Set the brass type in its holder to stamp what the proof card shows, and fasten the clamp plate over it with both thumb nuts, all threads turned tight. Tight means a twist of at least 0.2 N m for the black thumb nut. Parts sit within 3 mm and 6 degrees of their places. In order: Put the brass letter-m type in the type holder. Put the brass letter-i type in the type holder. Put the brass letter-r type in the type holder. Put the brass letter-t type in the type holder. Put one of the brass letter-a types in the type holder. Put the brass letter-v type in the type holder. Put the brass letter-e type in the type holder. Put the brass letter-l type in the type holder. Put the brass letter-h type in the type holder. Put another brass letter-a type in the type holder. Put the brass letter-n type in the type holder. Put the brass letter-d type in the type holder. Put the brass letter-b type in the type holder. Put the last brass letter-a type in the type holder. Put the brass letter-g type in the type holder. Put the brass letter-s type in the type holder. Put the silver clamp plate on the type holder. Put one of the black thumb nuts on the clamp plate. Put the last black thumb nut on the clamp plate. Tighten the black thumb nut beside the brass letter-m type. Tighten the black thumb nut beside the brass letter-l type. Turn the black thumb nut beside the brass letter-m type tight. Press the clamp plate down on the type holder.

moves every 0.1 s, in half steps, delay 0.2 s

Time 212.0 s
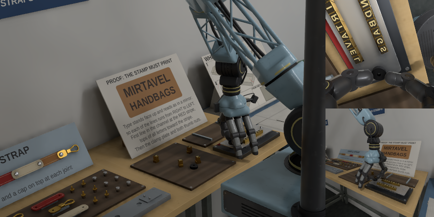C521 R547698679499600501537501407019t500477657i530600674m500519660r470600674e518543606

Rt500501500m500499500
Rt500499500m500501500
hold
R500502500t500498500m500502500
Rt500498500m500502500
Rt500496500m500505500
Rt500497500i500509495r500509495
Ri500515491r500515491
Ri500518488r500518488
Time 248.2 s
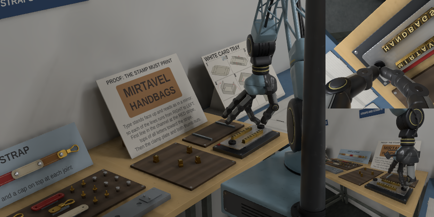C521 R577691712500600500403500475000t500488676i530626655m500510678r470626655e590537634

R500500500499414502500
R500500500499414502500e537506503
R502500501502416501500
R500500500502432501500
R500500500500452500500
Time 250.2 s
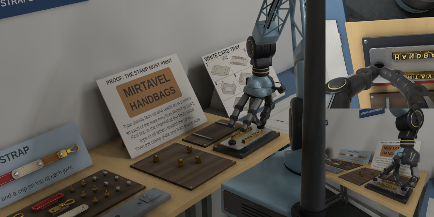C521 R577692711499600500415499448000t500487676i530626655m500509677r470626655e592538635

R501512502498588499500m500506503
R502512501500590500500t500501499
R502512501501590498500
R502512501499588498500
R502512501499588498500m500505503
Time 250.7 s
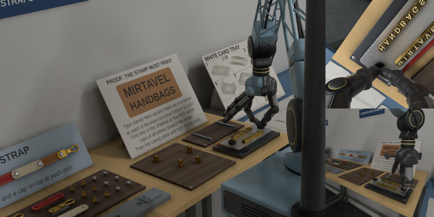C521 R577692712499600500404499527000t500487676i530626655m500510677r470626655e581538634

R502512501501588498500t500501500m500504503
R502512501501588498500
R502512499498590499500m500504503
R502512499498590499500m500504503
R502512499498588499500t500502500
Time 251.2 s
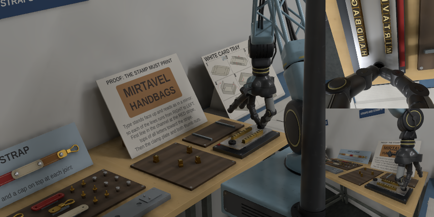C521 R577693712499600501453499588000t500487676i530626655m500509677r470626655e571538634

R501512498498588499500e449514503
R501512498498588499500t500503499
R501512498499588498500
R501512498499588498500
R501512498498590499500
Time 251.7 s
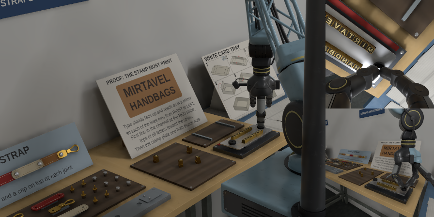C521 R577693712499600501532500595000t500487676i530626655m500509677r470626655e559541633

R501512498498590499500
R501512498498588499500
R499512498498588499500
R499512498498588499500
R499512498500588500500
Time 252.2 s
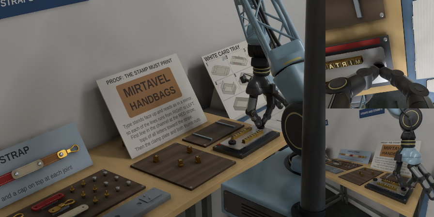C521 R577693712499600500591501542000t500487676i530626655m500509677r470626655e548545633

R499512498500588500500
R498512499498588499500
R498512499498590499500
R498512499500590500500e449536503
R498512499500588500500t500500499m500503502
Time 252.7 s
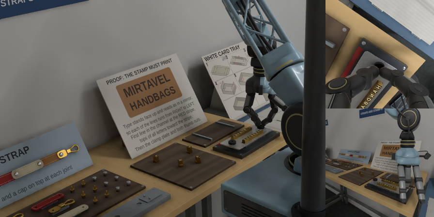C521 R577693712499600500595501470000t500487676i530626655m500509677r470626655e538549632

R498512499498588499500t500501499m500504503
R498512499499588502500m500505503
R498512499500588500500t500501500
R498512501500588500500
R498512501500588500500m500506504
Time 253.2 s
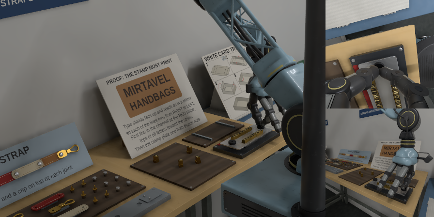C521 R577693711499600500536501407000t500487676i530626655m500509677r470626655e524558632

R498512501500586500500
R498512501500572500500e467536505
R498512501500552500500m500506504e474530505
R498514501500528500500m500507504
Rm500508504
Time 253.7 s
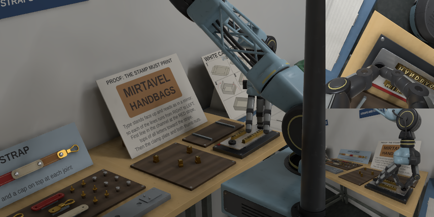C521 R577693711499600500465500406000t500487676i530626655m500509677r470626655e516566632

hold
Rm500509504
R498512499m500510504
R498504499
R498496499500498500500
R498494499500482500500m500511504
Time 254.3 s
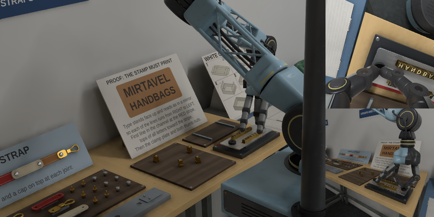C521 R577693711499600500458500409000t500487676i530626655m500510678r470626655e516566632

R500494500502462501500m500507503
R502496501502440501500m500497499
R502498501500422500500m500493497
R500500500500414500500m500492497e534472500
R500500500500414500500
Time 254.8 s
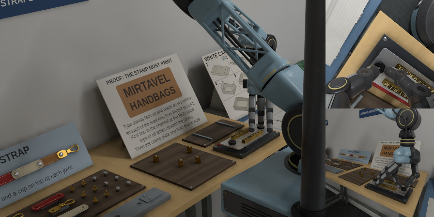C521 R577692711499600500491500400006t500487676i530626655m500517681r470626655e519562631

R501500498500414500500
R500498500500412500500
R502500501500412500500
R500500500499414502500
R499498502499414502500
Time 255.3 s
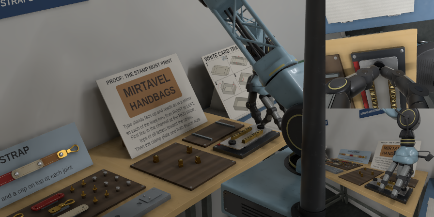C521 R577692711500600500572500431000t500487676i530626655m500511678r470626655e531552632

R502498501502414501500e537478501
R500500500502414501500
R498502499500414500500
R501500502500414500500
R502500501500412500500
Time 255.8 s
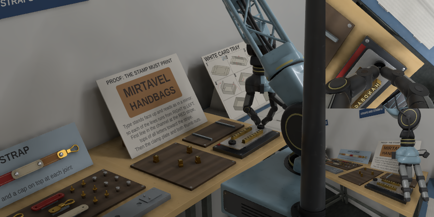C521 R577692712499600500600500505000t500487676i530626655m500511678r470626655e542546632

R500498500500412500500
R498498499499414502500
R498500499499414502500
R500500500502414501500
R500500500502414501500
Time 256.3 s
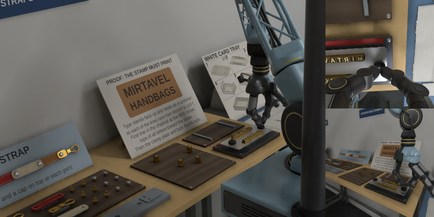C521 R577692712500600500565500576000t500487676i530626655m500511678r470626655e554542632

R500498500500414500500
R500500500499414502500
R500500500499414502500
R500500500500414500500
R500500500500414500500
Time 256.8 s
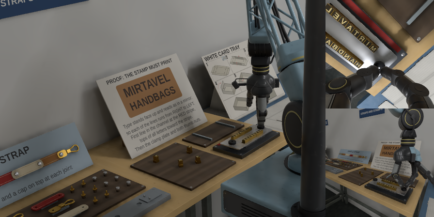C521 R577692712499600500489500599000t500487676i530626655m500511678r470626655e566539633

R498500499500414500500e535496502
R501500498500414500500
R501500498500414500500
R500500500499414502500
R500500500499414502500
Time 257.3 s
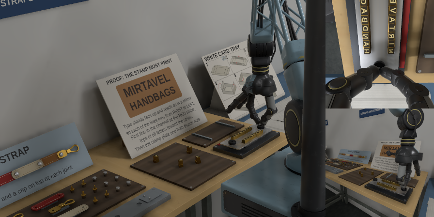C521 R577691712500600500420500560000t500487676i530626655m500511678r470626655e576537633

R501500498500412500500
R501500498502412501500
R500500500499414502500
R500500500499414502500
R500500500500414500500e533502502
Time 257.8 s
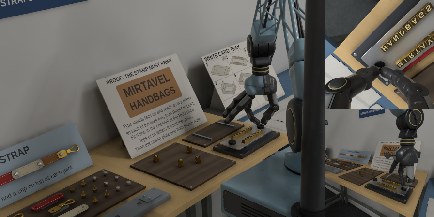C521 R577691712500600500400500491000t500487676i530626655m500511678r470626655e585537634

R501500498502414501500
R499500498500414500500
R502500499500414500500
R502500501500416500500
R500500500499432502500
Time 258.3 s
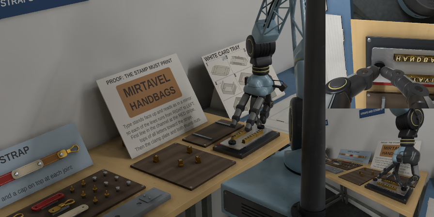C521 R577691712500600500445500417000t500487676i530626655m500511678r470626655e597538634

R500500500499452502500
R500500500500474500500
hold
hold
hold
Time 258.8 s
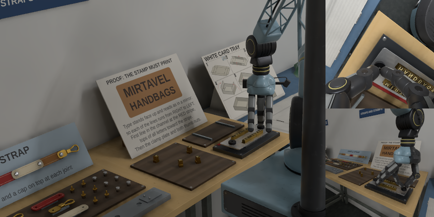C521 R577691712500600500481500402000t500487676i530626655m500511678r470626655e603540635

R500508500
R498516499502504501500
R500516500502518501500
R500514500500538500500
R499512502500562500500
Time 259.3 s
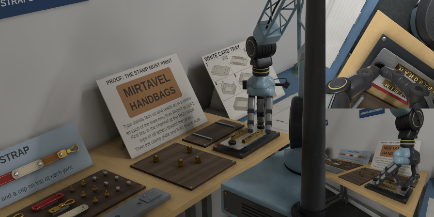C521 R577693711499600501475501403000t500487676i530626655m500510677r470626655e602540635

R499512502500578500500m500501503
R499512502500586500500m500500502
R499512504500590500500t500502499
R501512504500590500500
R501512502501588498500
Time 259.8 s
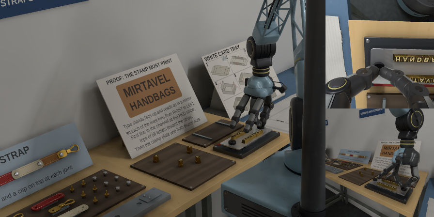C521 R577693711499600500419499441000t500486676i530626655m500509677r470626655e593538635

R501512502501588498500
R501512502501590498500t500501500m500502502
R501512502500590500500m500503502e449504503
R501512502500588500500t500502499m500504503
R502512501499588498500t500503499
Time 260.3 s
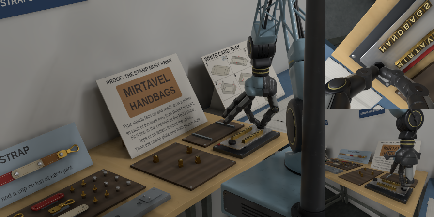C521 R576693712499600500401499511000t500486676i530626655m500509677r470626655e585538634

R502512501499588498500m500505503
R502512501501588498500t500504498
R502512501501588498500
R502512501498588499500
R502512501498588499500
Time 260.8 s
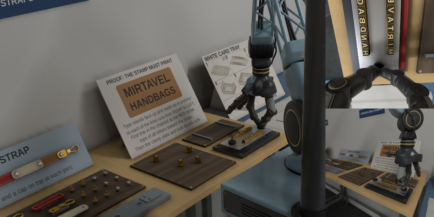C521 R576693712499600501446498584000t500487676i530626655m500510677r470626655e571538634

R502512499498590499500
R502512499498590499500
R502512499498588499500
R501512498499588498500
R501512498499588498500
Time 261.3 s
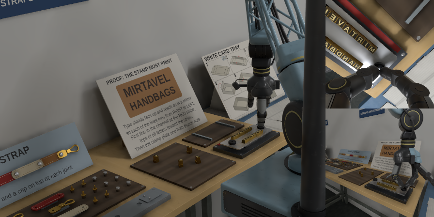C521 R577693712498600501524499597000t500487676i530626655m500510677r470626655e561540633

R501512498498588499500
R501512498498588501500
R501512498498588499500
R501512498498588499500e446528505
R499512498498590499500t500501500m500501501
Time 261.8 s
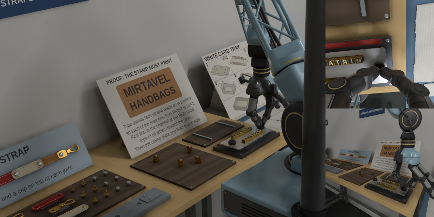C521 R577693712499600501587500549000t500487676i530626655m500510677r470626655e549544633

R499512498498590499500m500502502
R499512498498588501500m500502503
R499512498499588502500
R497512497500588500500t500502500m500502503
R496512499498588499500t500503499m500504503
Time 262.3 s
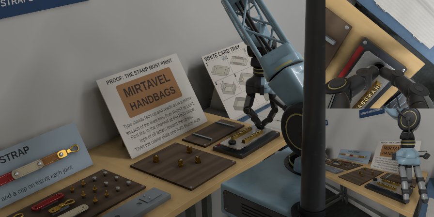C521 R577693712499600501595501470000t500486676i530626655m500509677r470626655e537550632

R496514499498588501500
R496514499499588502500
R496514499500588500500e453540503
R496514501498588499500
R496514501500588500500
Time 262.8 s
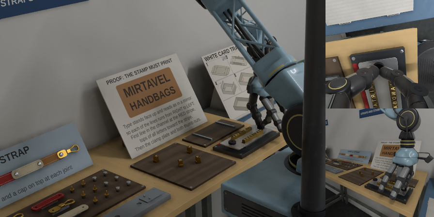C521 R577693711499600501543501410000t500487676i530626655m500509677r470626655e525557632

R496514501500588500500
R496514501499586502500t500500499m500503501
R494512500499570502500m500506502
R494512500500552500500m500508503
R496510501500528500500m500509504
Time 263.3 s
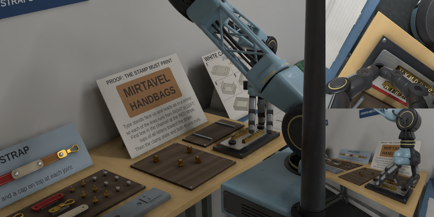C521 R577693711499600500470500405000t500487676i530626655m500508676r470626655e517566632

Rm500509504
Rt500501500
hold
R496504501e494506500
R496496501
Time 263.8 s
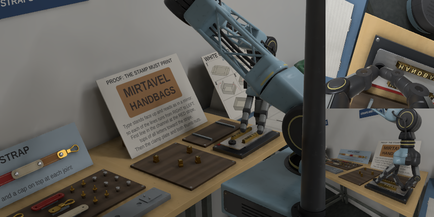C521 R577693711499600500458500409000t500487675i530626655m500509676r470626655e515567632

R496488501
R498482499m500507503
R500486500m500499500
Rm500495499
Rm500495498
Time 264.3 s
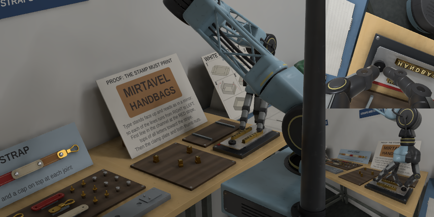C521 R577691711499600500458500409006t500487675i530626655m500516680r470626655e515566631

Rm500496498
Rm500498499
R499500498500490500500
R497500495500474500500
R494500492500450500500
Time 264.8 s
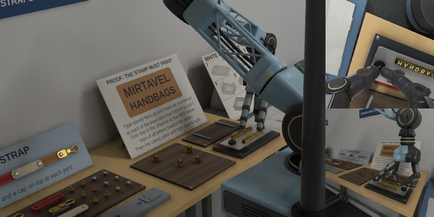C521 R576691711499600500461500408000t500487675i530626655m500511678r470626655e515566631

R490500491502428501500
R487500488502414501500e525462487
R486500485500410500500
R484500483500408500500
R484500483500406500500
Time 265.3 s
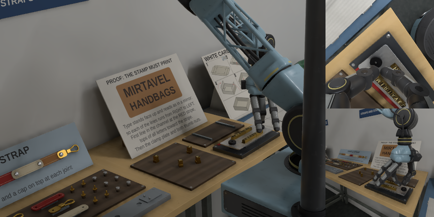C521 R574691708499600500525501403000t500487675i530626655m500511678r470626655e521557628

R484498483500404500500
R484500485500404500500
R486500483500404500500
R485500481500404500500
R482498482502402501500e538468486
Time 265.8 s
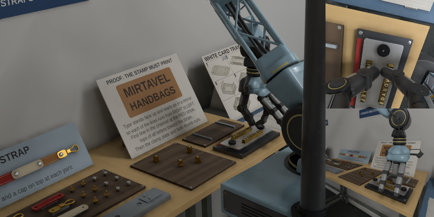C521 R570691704499600500591501459000t500487675i530626655m500511678r470626655e532546625

R482500482502400501500
R484500483500400500500
R484500483500400500500
R482500482500398500500
R483500480500396500500
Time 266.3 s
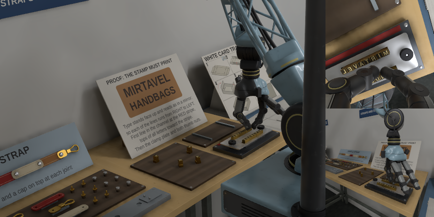C521 R565691699499600501587500549000t500487675i530626655m500511678r470626655e543538622

R483498480500394500500
R484500483500396500500
R483500480500396500500
R483500480499394502500
R483500480499392502500
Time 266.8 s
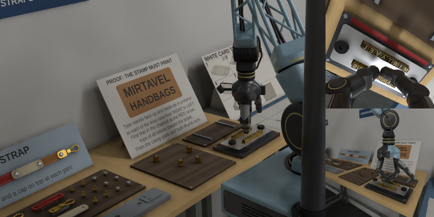C521 R561691695500600501518499598000t500487675i530626655m500511678r470626655e553533621

R482500482500392500500
R483500480500392500500
R483500480500390500500
R482500482500390500500e532492499
R480500482500390500500e530494498
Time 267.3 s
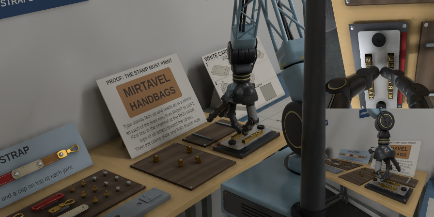C521 R556691689499600501419499558000t500487675i530626655m500511678r470626655e566529620

R481500480500390500500e534496500
R485500481500392500500e535496502
R483500480500392500500e536498505
R481502480500390500500e536498505
R483502480500390500500e536500505
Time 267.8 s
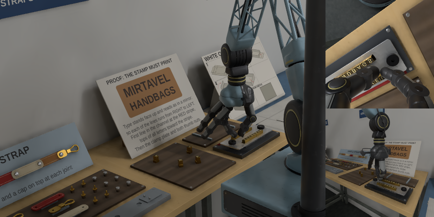C521 R552691685500600501404500470000t500487675i530626655m500511678r470626655e573528620

R484500483499394502500e534502506
R486500485499406502500e531502507
R489500488500424500500e527504506
R493500494500448500500e519504506
R497500497500470500500
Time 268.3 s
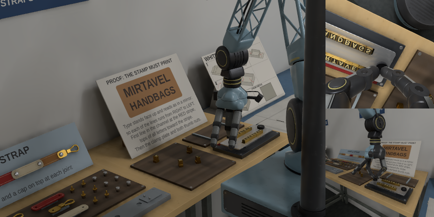C521 R547691680499600501475501403000t500487675i530626655m500511678r470626655e583528621

R499500498500488500500
hold
hold
R500508500
R500514500498502499500
R500514500498518499500
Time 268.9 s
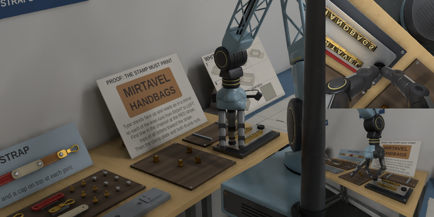C521 R547691679499600501488501401000t500487675i530626655m500511678r470626655e584528622

R500512500500538500500
R499512502500560500500t500501501m500501503
R499510502500578500500m500499502
R499512502500588500500t500502501m500498502
R501512502500590500500t500503500m500499502
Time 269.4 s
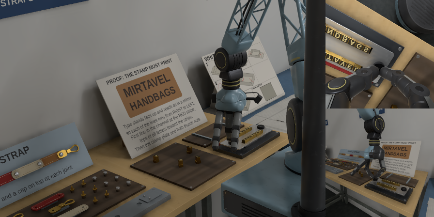C521 R547692679499600500457499410000t500487676i530626655m500510677r470626655e580528621

R501512502501588498500t500503498
R501514502501588498500t500501498m500502500
R501514502501590498500t500501497m500503501
R502512501500590500500t500502497m500504502
R502510501500588500500m500505503
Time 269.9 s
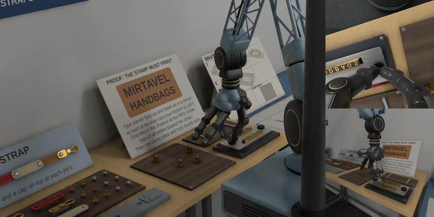C521 R546692679499600500405499470000t500486676i530626655m500510677r470626655e570528619

R502510501499588498500t500504498m500503503
R502510501499588498500t500505499m500502503
R502510501501590498500
R502512499501590498500
R502512501498588499500
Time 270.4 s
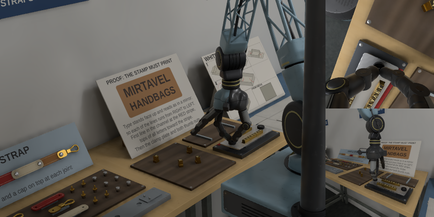C521 R546692680499600500409499541000t500486675i530626655m500510677r470626655e563528616

R502512501498588499500e453512496
R502512499499588498500t500501501m500501502
R501512498499588498500m500502502
R501512498498588499500t500502501m500503503
R501512496498590499500t500503500
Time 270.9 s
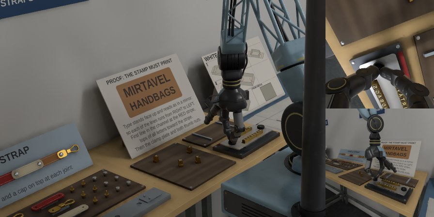C521 R547692680499600501475499597000t500487676i530626655m500510677r470626655e551529613

R501512496499590498500
R501512498499588498500t500504498m500504503
R501514498498588499500
R501514498498588499500
R499512498498588499500
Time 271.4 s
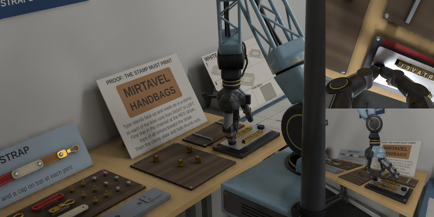C521 R547692680499600501554500584000t500487677i530626655m500510677r470626655e541531610

R499512498498588499500
R499512498498588499500
R499512498498590499500
R499514498500590500500e447528495
R499514498500588500500e447530495
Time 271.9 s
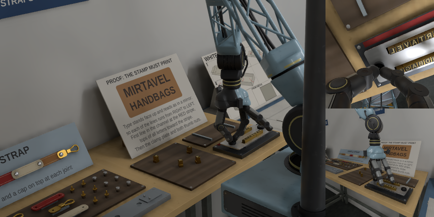C521 R547692679499600500598501519000t500487677i530626655m500510678r470626655e530535606

R498514499498588499500e449532495
R498514499498588499500e451534496
R498514499500588500500e451534496
R498514499500588500500e451534496
R498514499500588500500e451536496
